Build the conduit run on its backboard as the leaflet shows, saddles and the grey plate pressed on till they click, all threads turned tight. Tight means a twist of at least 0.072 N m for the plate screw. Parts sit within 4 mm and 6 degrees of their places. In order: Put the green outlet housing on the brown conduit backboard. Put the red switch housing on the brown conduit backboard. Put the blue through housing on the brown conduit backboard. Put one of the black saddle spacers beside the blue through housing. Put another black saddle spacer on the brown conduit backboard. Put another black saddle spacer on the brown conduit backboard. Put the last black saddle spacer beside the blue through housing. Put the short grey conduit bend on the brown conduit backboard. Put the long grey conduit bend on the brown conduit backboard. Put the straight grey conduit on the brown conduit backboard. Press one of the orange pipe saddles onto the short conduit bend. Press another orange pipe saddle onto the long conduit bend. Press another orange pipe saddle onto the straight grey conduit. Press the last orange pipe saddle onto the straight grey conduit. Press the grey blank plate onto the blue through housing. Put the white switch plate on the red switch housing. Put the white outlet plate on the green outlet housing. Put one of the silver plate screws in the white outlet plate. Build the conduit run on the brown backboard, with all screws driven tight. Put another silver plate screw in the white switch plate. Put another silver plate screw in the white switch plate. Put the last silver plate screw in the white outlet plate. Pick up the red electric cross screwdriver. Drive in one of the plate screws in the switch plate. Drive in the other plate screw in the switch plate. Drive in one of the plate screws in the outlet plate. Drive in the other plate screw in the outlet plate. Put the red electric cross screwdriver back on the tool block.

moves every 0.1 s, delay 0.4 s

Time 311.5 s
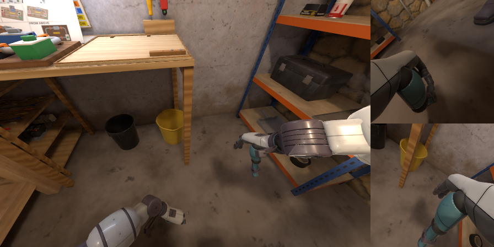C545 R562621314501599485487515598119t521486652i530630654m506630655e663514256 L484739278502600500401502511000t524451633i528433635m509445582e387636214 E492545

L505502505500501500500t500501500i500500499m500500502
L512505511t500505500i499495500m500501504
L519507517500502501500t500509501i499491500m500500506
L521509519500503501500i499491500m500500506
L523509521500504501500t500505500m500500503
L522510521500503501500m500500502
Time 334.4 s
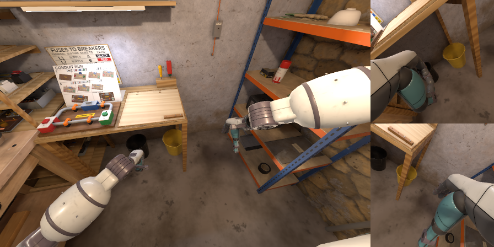C545 R557633349501599485487515598119t521486652i530630654m506630655e646508289 L432679338500600500514500401000t525451633i528434635m509444581e367631217 E492545

R500486502501500500500e501490496 L500486503e516504493
R500474503502500500500e500479493 L499474505501500500500e526501489
R500468502e498471492 L499468504502500501500e530496488
R500471500e495468494 L500471501e529494488
R500479498e493472496 L501480498e529494488
R500490498499500500500e491478500 L501491496498500500500e528495486
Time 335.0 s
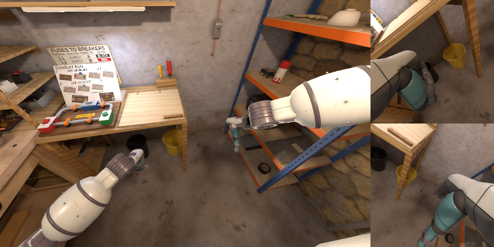C545 R557631350501599486487514598119t521486652i530630654m506630655e646507288 L432678339500600500514500401000t525451633i528434635m509444581e370633217 E492545

R500501498498500500500e493490503 L501502495e525502488
R501507498 L501506496498500500500e515505492
R501506499 Le505506497
hold
L500496501
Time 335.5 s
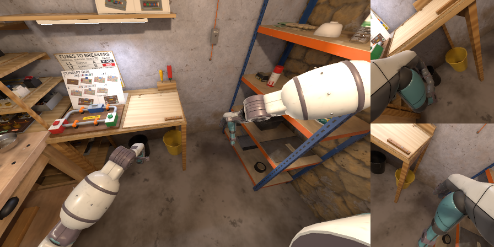C545 R556633360501599487487513598119t521486652i530630654m506630655e642507296 L430679350500600501514502401000t525451633i528434635m509444581e383644221 E492545

hold
L500492500
L500483501
L500471501
R500499500 L500463500
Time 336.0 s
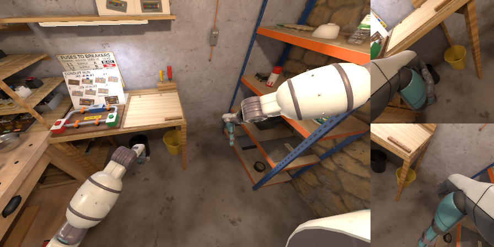C545 R556636361501599485487515598119t521486652i530630654m506630655e641508298 L430682350500600499514500401000t525451633i528434635m509444581e386647220 E492545

L500458500
L499456500
L500456500500500500500
L500457500
L500457501
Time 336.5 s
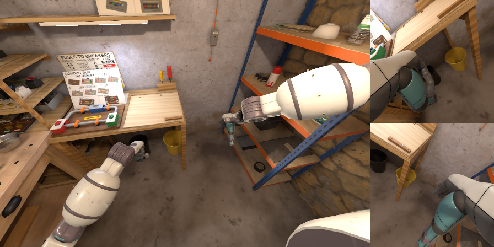C545 R556636361501599485487515598119t521486652i530630654m506630655e641508298 L430672350500600500514500401000t525451633i528434635m509444581e385646223 E492545

L500456501e493491524
L500456500
L500457500
L500464500
L500472501
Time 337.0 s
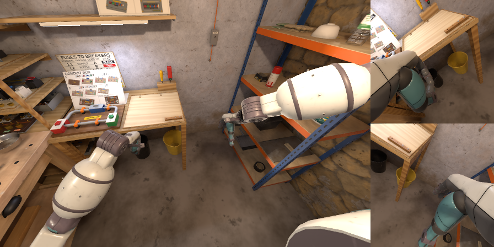C545 R556636361501599485487515598119t521486652i530630654m506630655e641508298 L430651350500600501514501401000t525451633i528434635m509444581e382643231 E492545

L500482501
hold
hold
hold
hold
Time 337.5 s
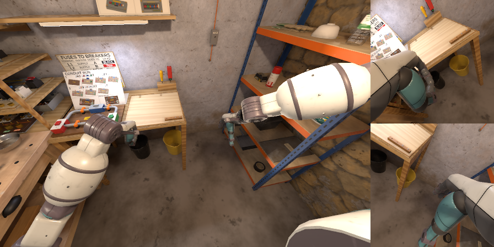C545 R556636361501599485487515598119t521486652i530630654m506630655e641508298 L430632349500600500514501401000t525451633i528434635m509444581e380639242 E492545

hold
B505502500
B512505500
B522508500
L498502503 B530512500
B538515500
